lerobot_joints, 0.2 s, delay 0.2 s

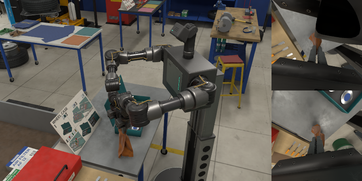R joints 90 13 -108 97 -63 2 68, 486 -51 1057, -5 17 -98, -96 -27 0, 4. L joints 87 10 -104 103 -67 -9 107, 464 23 1057, 5 -17 -99, -96 -27 0, 7. Torso joints 934. Base. Camera 734 1236 2168, -23 -81 -54, -96 29 -2
{"right_j1.pos": 89.8, "right_j2.pos": 12.8, "right_j3.pos": -107.5, "right_j4.pos": 96.9, "right_j5.pos": -63.3, "right_j6.pos": 1.7, "right_j7.pos": 68.0, "right_grip.pos": 3, "left_j1.pos": 87.3, "left_j2.pos": 10.0, "left_j3.pos": -103.5, "left_j4.pos": 102.8, "left_j5.pos": -67.4, "left_j6.pos": -8.6, "left_j7.pos": 106.9, "left_grip.pos": 7, "t1.pos": 934.0, "forward.pos": 0.0, "left.pos": 0.0, "turn_left.pos": 0.0}

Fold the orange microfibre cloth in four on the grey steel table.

{"right_j1.pos": 92.2, "right_j2.pos": 10.4, "right_j3.pos": -106.8, "right_j4.pos": 87.7, "right_j5.pos": -64.7, "right_j6.pos": 7.4, "right_j7.pos": 63.3, "right_grip.pos": 1, "left_j1.pos": 89.9, "left_j2.pos": 10.8, "left_j3.pos": -102.4, "left_j4.pos": 95.8, "left_j5.pos": -67.9, "left_j6.pos": -3.0, "left_j7.pos": 99.3, "left_grip.pos": 6, "t1.pos": 933.8, "forward.pos": 0.0, "left.pos": 0.0, "turn_left.pos": 0.0}
